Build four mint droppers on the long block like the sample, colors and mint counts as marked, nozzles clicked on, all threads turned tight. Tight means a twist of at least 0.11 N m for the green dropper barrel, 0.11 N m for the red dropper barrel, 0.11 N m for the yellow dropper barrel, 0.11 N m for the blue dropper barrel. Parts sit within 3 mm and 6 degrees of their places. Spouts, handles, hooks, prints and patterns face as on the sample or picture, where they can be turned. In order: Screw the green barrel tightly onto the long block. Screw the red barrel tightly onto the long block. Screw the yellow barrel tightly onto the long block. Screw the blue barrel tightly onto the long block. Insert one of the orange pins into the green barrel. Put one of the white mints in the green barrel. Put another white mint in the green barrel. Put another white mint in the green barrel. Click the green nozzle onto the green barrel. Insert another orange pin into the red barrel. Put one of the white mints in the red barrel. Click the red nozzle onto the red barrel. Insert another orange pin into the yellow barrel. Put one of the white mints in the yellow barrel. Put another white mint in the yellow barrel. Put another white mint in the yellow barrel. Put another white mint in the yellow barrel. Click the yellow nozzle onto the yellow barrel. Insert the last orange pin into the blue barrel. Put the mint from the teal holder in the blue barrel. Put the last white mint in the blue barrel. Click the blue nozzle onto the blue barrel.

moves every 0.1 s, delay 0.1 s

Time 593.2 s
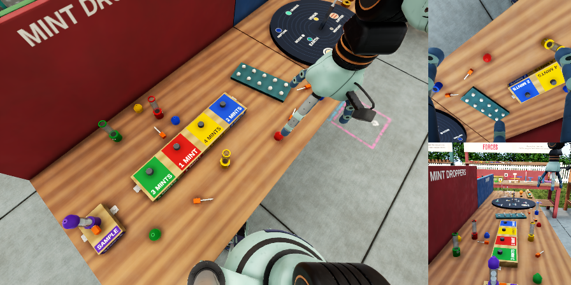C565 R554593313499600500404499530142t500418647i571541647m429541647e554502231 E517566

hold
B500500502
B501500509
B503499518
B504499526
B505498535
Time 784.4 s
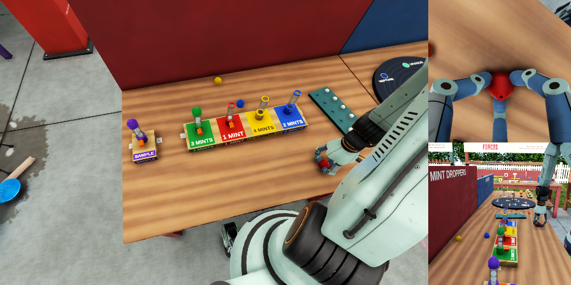C562 R604667317501600500403500475027t500481646i520511646m481512646e580523299 E486562

R500498500t500529482i463480472
R498489501
R492479504
R477470511
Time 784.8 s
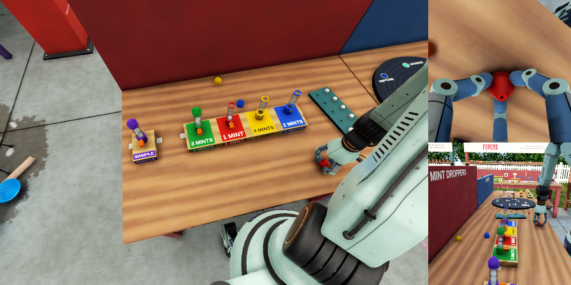C562 R604665318500600500403500475026t500482645i520511646m481512646e579522297 E486562

R461465519
R451466524
R448470526
R445473527
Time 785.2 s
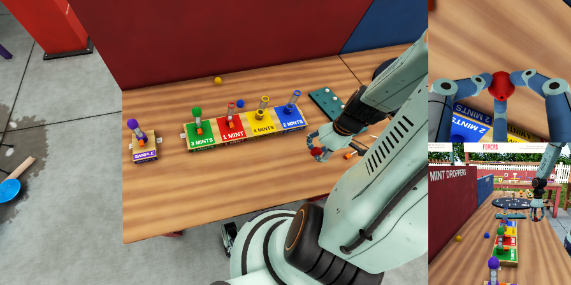C562 R589651325501600500403501475026t500482645i520511646m481512646e564513290 E486562

R445475527
R443476529
R443478529
R442480529
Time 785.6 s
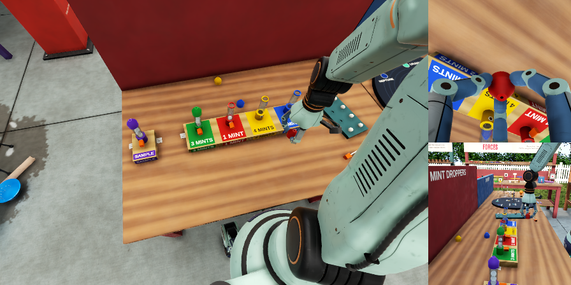C562 R565640337501600500403501475026t500482645i520511646m481512646e552509284 E486562

R442481529
R442482529
R442484529
R442487528
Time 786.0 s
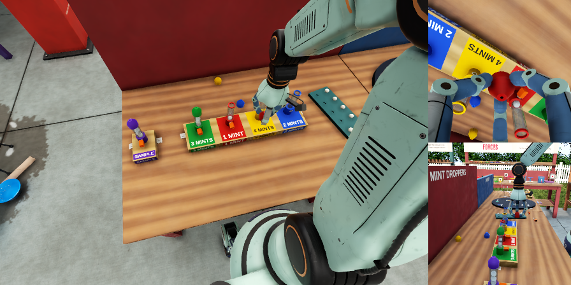C562 R539631349501600500403501475026t500482645i520511646m481512646e545510285 E486562

R447490526
R462497519
R479503511
R491504505501500501500t500528483i463481472m536477471
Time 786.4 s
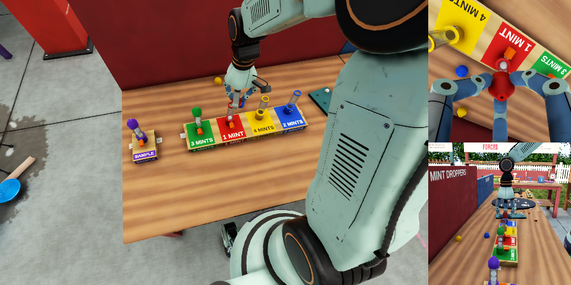C562 R518626359501600499403501475026t500482645i520511646m481512646e538514291 E486562

hold
hold
R500500500500500501500
hold
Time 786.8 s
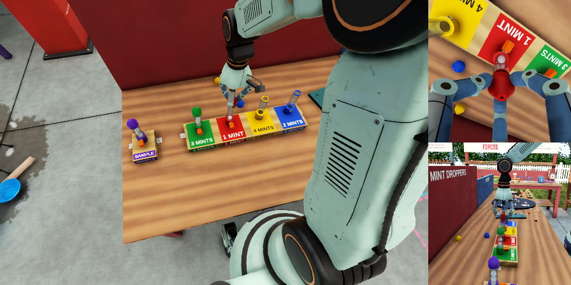C562 R515627360500600500403500475026t500482645i519512645m481512646e537515293 E486562

hold
R500505500
R501509500
R501510500
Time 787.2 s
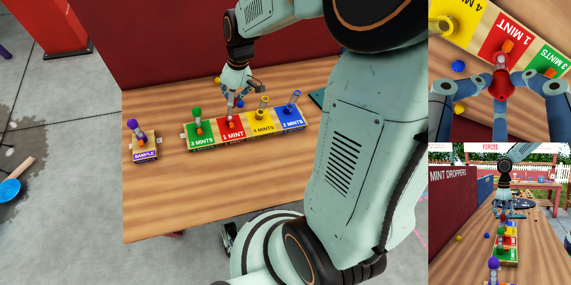C562 R515628360499600500403500475026t500482645i519512645m481512646e537515293 E486562

R500509500
hold
hold
R500501500
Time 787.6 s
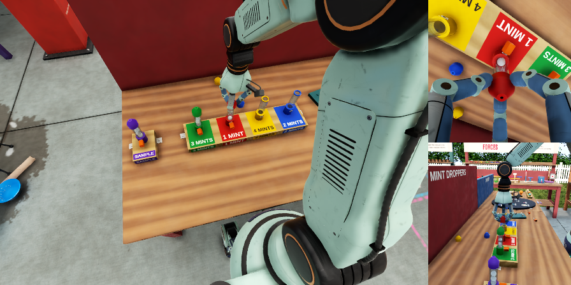C562 R515632360499600500403499475026t500482645i519512645m481512646e537516295 E486562

R500501500500500499500
hold
hold
R500503500
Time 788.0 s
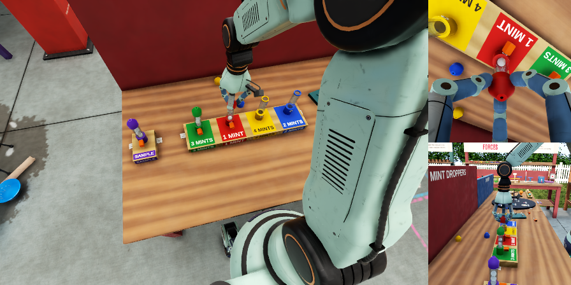C562 R515632360500600500403500475026t500482645i519512645m481512646e536516295 E486562

R500507500
R500509500
R500509500
R500507500
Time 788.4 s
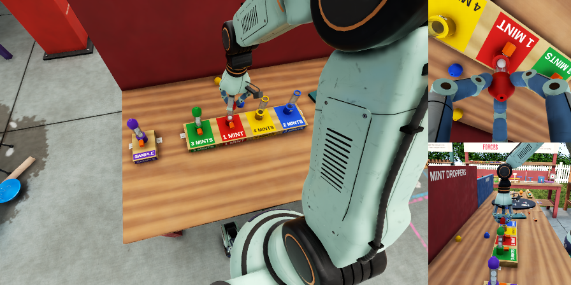C562 R515634360500600500403500475026t500482645i519512645m481512646e536517296 E486562

hold
hold
R500502500
R500498500
hold
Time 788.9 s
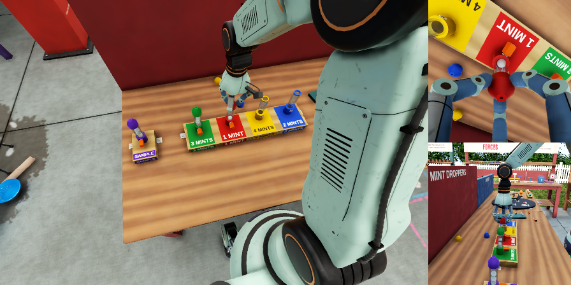C562 R515634360500600500403500475026t500481645i519512645m481512646e536516296 E486562

hold
Rt500522489i471484481m529483480
R500500500t500508497i489494495m511493495
Rt500499500i501500500m499500500
Rt500497500i502502500m498501500
Rt500496499i503502500m496502500
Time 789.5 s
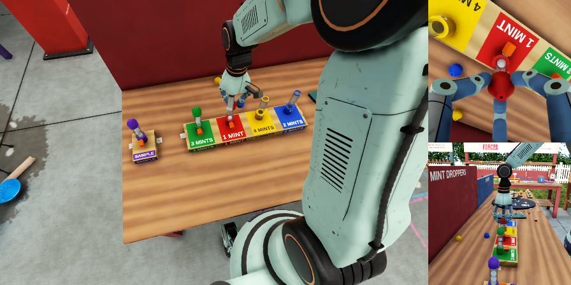C562 R515633360500600500403500475030t500479646i521513646m479513646e536516296 E486562

R501499500t500489500i508505500m492504500
R501489500i508504500
R502478499500502500500t500501501i498498501m503498500
R510472497501511500500t500504501i498498501m504498501
